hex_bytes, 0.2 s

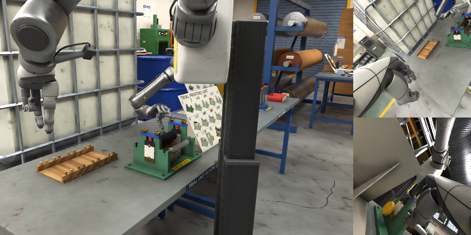R -45 412 1444, 37 47 -80, 42 -85 -31, 42, tips 12 11 134, 16 91 135, 7 47 80, -11 43 72. L -285 192 637, 0 100 0, 56 0 -83, 32, tips 15 -27 134, 25 -74 136, 7 -75 135, -11 -44 71. Base. Camera 539, 1 26 97, 100 -2 0

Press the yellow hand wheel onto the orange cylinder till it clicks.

7F67EC7DB80080080096E800800800800800800800800800800800800800800800800800800B0C800800800800800800800800800800800800800800800
